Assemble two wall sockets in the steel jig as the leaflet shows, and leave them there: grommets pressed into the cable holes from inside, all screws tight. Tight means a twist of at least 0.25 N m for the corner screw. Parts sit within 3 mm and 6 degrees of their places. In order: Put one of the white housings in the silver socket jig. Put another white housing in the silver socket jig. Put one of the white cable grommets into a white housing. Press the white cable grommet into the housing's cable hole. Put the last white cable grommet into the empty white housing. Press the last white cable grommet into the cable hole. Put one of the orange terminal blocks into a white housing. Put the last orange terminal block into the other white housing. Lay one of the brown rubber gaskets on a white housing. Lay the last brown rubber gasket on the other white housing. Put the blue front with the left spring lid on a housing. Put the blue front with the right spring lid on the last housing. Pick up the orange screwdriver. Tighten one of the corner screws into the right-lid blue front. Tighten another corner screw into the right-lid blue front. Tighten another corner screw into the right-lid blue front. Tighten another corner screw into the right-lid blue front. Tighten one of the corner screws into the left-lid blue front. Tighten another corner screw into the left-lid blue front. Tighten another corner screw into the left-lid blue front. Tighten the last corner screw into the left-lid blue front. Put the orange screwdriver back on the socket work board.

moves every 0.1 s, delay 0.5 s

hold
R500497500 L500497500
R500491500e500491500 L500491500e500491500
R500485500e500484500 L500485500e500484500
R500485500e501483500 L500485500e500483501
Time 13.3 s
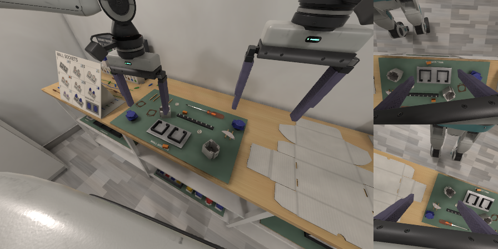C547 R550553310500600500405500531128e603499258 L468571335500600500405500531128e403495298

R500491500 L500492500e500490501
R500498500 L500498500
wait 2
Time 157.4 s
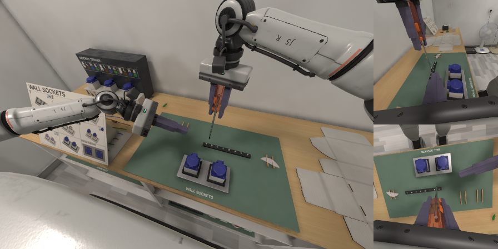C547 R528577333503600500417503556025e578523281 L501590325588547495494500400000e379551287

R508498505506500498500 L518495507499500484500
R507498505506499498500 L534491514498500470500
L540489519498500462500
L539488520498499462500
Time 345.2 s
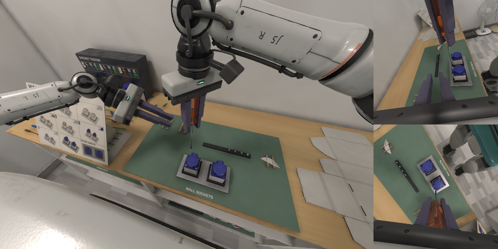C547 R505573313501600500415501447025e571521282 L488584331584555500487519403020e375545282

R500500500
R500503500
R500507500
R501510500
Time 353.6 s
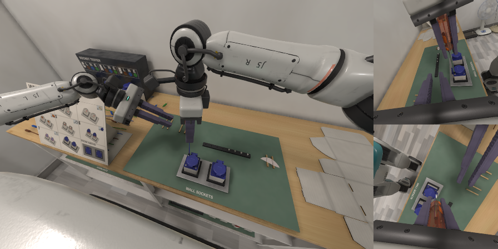C547 R504584313500600499511501599025e572524282 L488584331584555500487519403020e375545282

R500507500500562499500
R500507500500562499500
R500507500500562499500
R500507501500562499500
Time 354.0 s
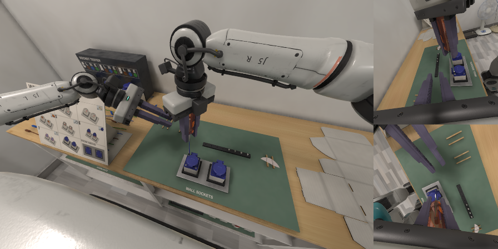C547 R504584313500600499585500553025e572521282 L488584331584555500487519403020e375545282

R500507501500561499500
R500507501500557499500
R501507500500537499500
R501507500
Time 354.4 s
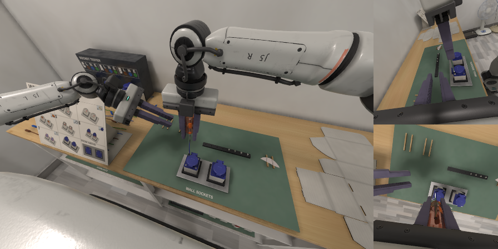C547 R504584313500600499594499466025e571518281 L488584331584555500487519403020e375545282

R501507500500504499500
hold
hold
R501503500500501500500
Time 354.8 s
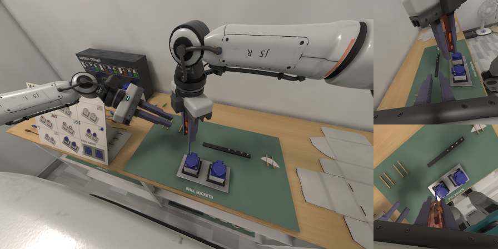C547 R504584314500600499539499408025e571514280 L488584331584555500487519403020e375545282

R501500499501497500500
R501499499501477500500
R500499499501454500500
R500500500500443500500
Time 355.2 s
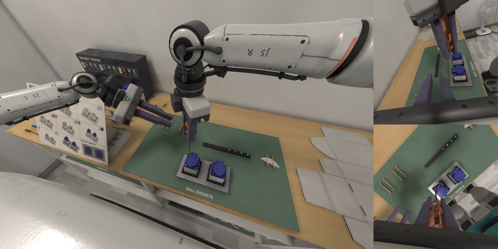C547 R504584313500600499534499406025e571514280 L488584331584555500487519403020e375545282

R501500500500441500500
R501500500500440500500
R501500500500440500500
R500500500500441500500
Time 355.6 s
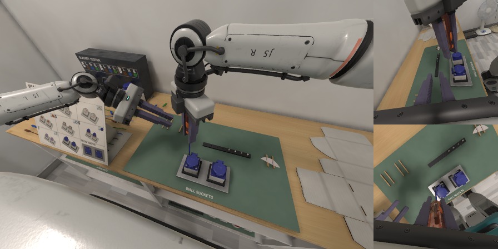C547 R504584313500600500556500417025e572514280 L488584331584555500487519403020e375545282

R500500500500441500500
R501500500500441500500
R501500500500441500500
R501500501500440500500
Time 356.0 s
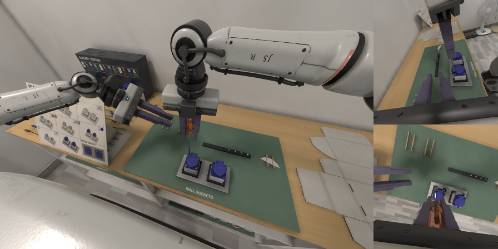C547 R504584313500600500600500492025e572518281 L488584331584555500487519403020e375545282

R500500501500440500500
R500500501500441500500
R500500500500441500500
R500500500500440500500
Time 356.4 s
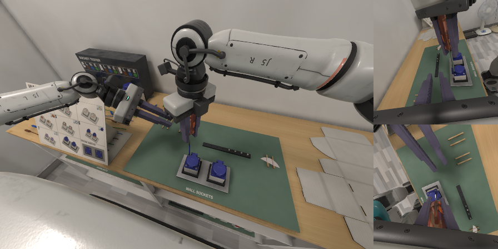C547 R505584313500600500569500573025e573521281 L488584331584555500487519403020e375545282

R499500500500440500500
R500499501500441500500
R499500500500441500500
R499500500500440500500
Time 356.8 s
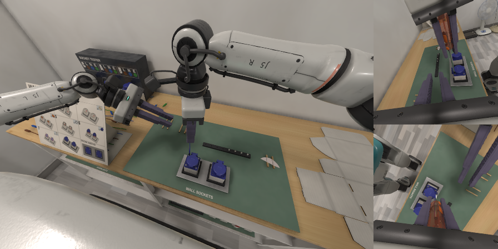C547 R505584313500600500486500599025e573524282 L488584331584555500487519403020e375545282

R500500500500440499500
R500500500500441500500
R499500500500445500500
R500503500500465500500
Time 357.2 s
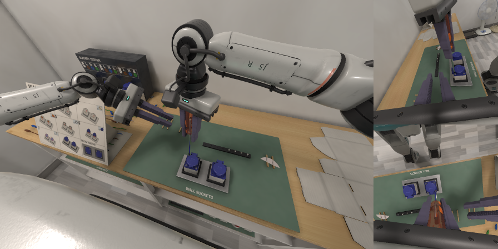C547 R505584313500600500414500550025e573526282 L488584331584555500487519403020e375545282

R500507500500492500500
R501506500500523499500
R501506500500547499500
R501506501500558499500
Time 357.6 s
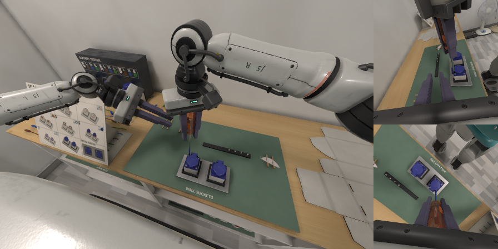C547 R504584313500600500407500464025e572527283 L488584331584555500487519403020e375545282

R500506501499561499500
R500506501499561499500
R501507500500561499500
R501507500500561499500
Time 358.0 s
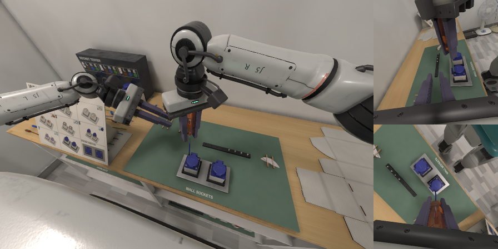C547 R504584313500600500405500468025e572528283 L488584331584555500487519403020e375545282

R501507500500561499500
R501507500500561499500
R501507500500562499500
R501507500500562499500
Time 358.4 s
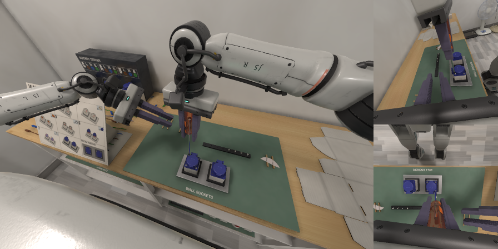C547 R504584314501600499416501554025e571526283 L488584331584555500487519403020e375545282

R500507500500562499500
R500507500500561499500
R500507500500561499500
R500507500500562499500
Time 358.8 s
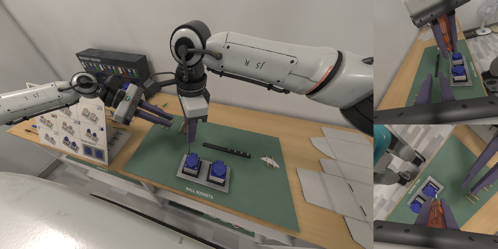C547 R504584314500600499489501599025e571525283 L488584331584555500487519403020e375545282

R500507500500562499500
R500507500500562499500
R500507501500562499500
R500507501500561499500
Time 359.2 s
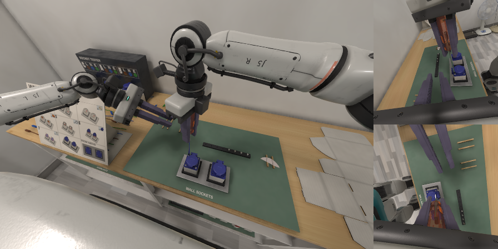C547 R504584313500600499571501571025e572523282 L488584331584555500487519403020e375545282

R500507501500561499500
R500507501500562499500
R500507501500558499500
R500507501500537499500
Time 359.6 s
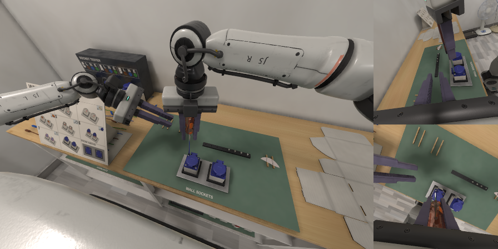C547 R504584313500600499599500488025e572520282 L488584331584555500487519403020e375545282

hold
R501507500
hold
hold
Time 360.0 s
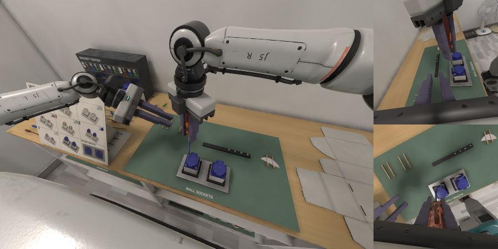C547 R504584314500600499553499415025e571517281 L488584331584555500487519403020e375545282

R501503500500502500500
R501500499501498500500
R501499499501476500500
R500498499501453500500
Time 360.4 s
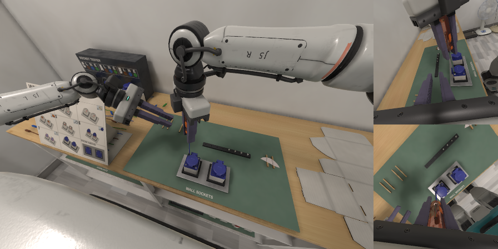C547 R504584313500600499535499406025e571515281 L488584331584555500487519403020e375545282

R500499500500443500500
R501500500500441500500
R501500500500441500500
R501500500500441500500
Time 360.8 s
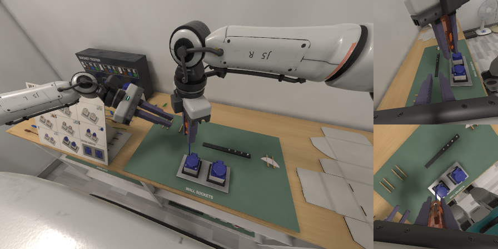C547 R504584313500600500540500408025e571515280 L488584331584555500487519403020e375545282

R500500500500441500500
R500500500500441500500
R501500500500440500500
R501500500500440500500
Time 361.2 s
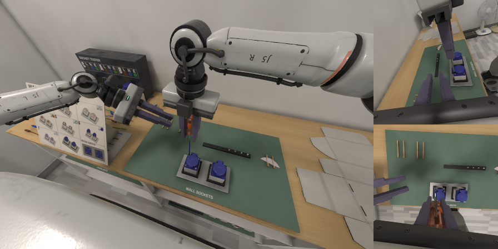C547 R504584313500600500595500470025e572518281 L488584331584555500487519403020e375545282

R501500501500441500500
R500500501500441500500
R499500501500440500500
R500500500500440500500
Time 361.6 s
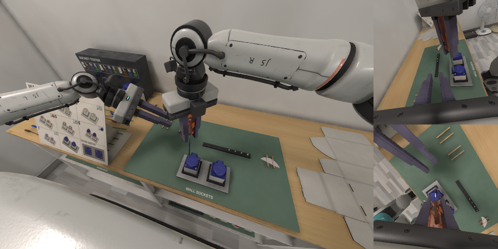C547 R504584313500600500583500556025e573521281 L488584331584555500487519403020e375545282

R500500501500441500500
R500500501500441500500
R499500500500441500500
R499500500500440500500
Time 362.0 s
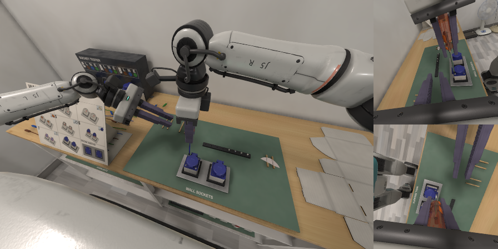C547 R505584313500600500508500600025e573524282 L488584331584555500487519403020e375545282

R500500500500440499500
R500500500500441499500
R499500500500441500500
R499500500500444500500
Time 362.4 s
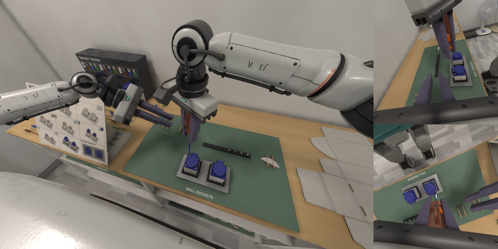C547 R505584313500600500427500568025e573526282 L488584331584555500487519403020e375545282

R500503500500465500500
R500507500500492500500
R501506500500523499500
R501506501500548499500
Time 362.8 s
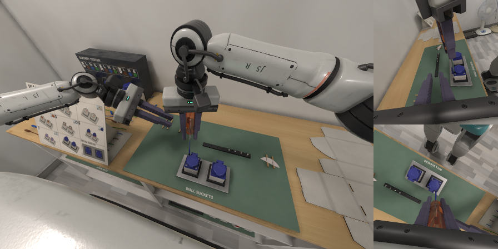C547 R504584313500600500401500485025e572527283 L488584331584555500487519403020e375545282

R501506501500558499500
R501507502499561499500
R501507501499562499500
R501507501500562499500
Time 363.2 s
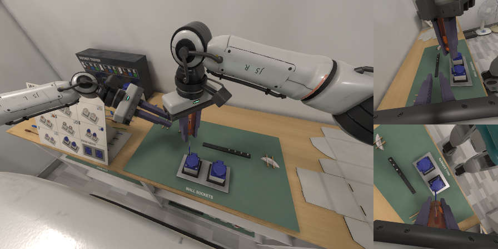C547 R504585313500600500413500452025e572528283 L488584331584555500487519403020e375545282

R501507500500561499500
R501507500500561499500
R501507500500562499500
R501507500500562499500
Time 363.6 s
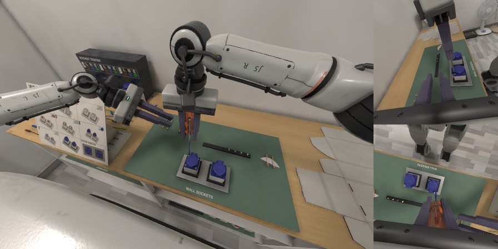C547 R504584314500600499406501533025e571527283 L488584331584555500487519403020e375545282

R501507500500562499500
R500507500500562499500
R500507500500562499500
R500507500500561499500
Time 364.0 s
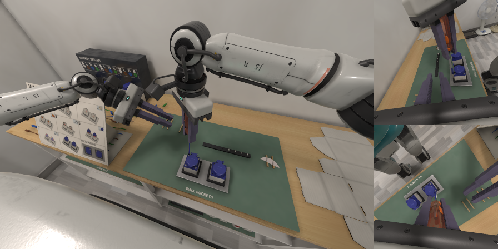C547 R504584314501600499467501594025e571526283 L488584331584555500487519403020e375545282

R500507500501561499500
R500507500501562499500
R500507501500562499500
R500507501500562499500
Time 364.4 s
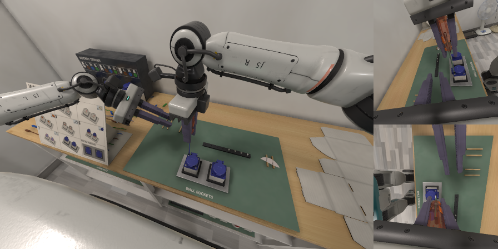C547 R504584313501600499554501584025e571524282 L488584331584555500487519403020e375545282

R500507501501562499500
R500507501501561499500
R500507501500561499500
R500507501500558499500
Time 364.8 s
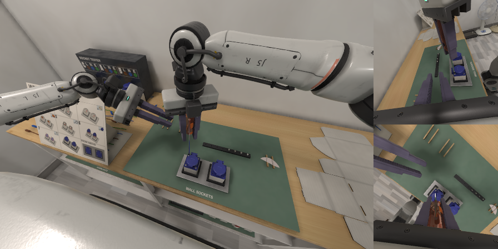C547 R504584313501600499599500511025e571521282 L488584331584555500487519403020e375545282

R500507501500537499500
R501507501500514499500
R501507501500504500500
hold
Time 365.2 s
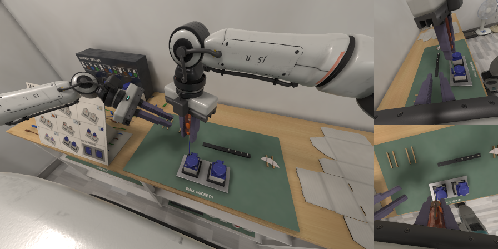C547 R504585313500600499570499429025e571519281 L488584331584555500487519403020e375545282

R501506500
R501503499501501500500
R501500499501497500500
R501499499501476500500
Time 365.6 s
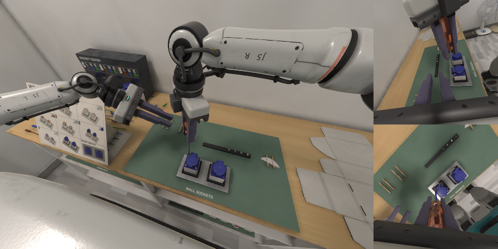C547 R504585314501600499535499406025e570517281 L488584331584555500487519403020e375545282

R501499500501454500500
R500499500500443500500
R500500500500441500500
R501500500500441500500
